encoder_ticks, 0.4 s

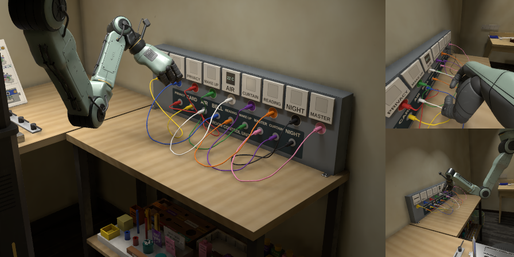R joints -33 24 108 -47 -113 106, 634 165 1033, 55 12 -82, 6 -99 -11, 12, tips 22 34 129, 23 78 130, 8 53 89, -13 48 79. Torso joints 666. Camera -502 -1263 1620, 60 70 -39, 76 -66 0
1676,2322,3277,1509,766,3250,12,22,34,129,23,78,130,8,53,89,-13,48,79,666

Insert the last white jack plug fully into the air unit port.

done
